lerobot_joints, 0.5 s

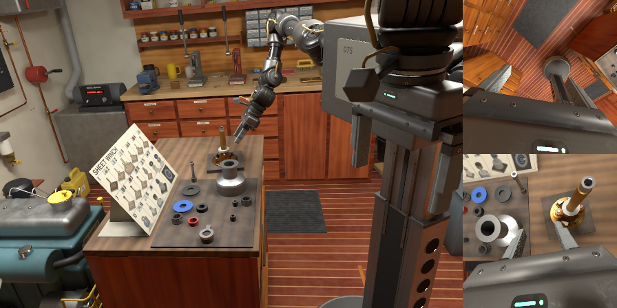R joints 51 105 -118 130 14 -37 -86, 266 -569 173, 55 -21 -81, -35 -93 0, 59. L joints -23 142 28 100 -73 44 131, 466 429 543, 0 0 -100, 0 -100 0, 110. Torso joints 936. Base. Camera 772 694 771, -31 -84 -44, -92 39 -9
{"right_j1.pos": 50.8, "right_j2.pos": 104.5, "right_j3.pos": -118.0, "right_j4.pos": 129.8, "right_j5.pos": 14.4, "right_j6.pos": -37.1, "right_j7.pos": -86.4, "right_grip.pos": 53, "left_j1.pos": -23.3, "left_j2.pos": 142.3, "left_j3.pos": 28.0, "left_j4.pos": 99.9, "left_j5.pos": -72.9, "left_j6.pos": 44.5, "left_j7.pos": 131.0, "left_grip.pos": 100, "t1.pos": 935.8, "forward.pos": 0.0, "left.pos": 0.0, "turn_left.pos": 0.0}

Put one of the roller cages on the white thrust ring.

{"right_j1.pos": 50.3, "right_j2.pos": 96.4, "right_j3.pos": -113.4, "right_j4.pos": 140.4, "right_j5.pos": 10.4, "right_j6.pos": -43.6, "right_j7.pos": -99.8, "right_grip.pos": 53, "left_j1.pos": -23.4, "left_j2.pos": 142.4, "left_j3.pos": 28.0, "left_j4.pos": 99.8, "left_j5.pos": -72.9, "left_j6.pos": 44.5, "left_j7.pos": 130.9, "left_grip.pos": 100, "t1.pos": 935.7, "forward.pos": 0.0, "left.pos": 0.0, "turn_left.pos": 0.0}
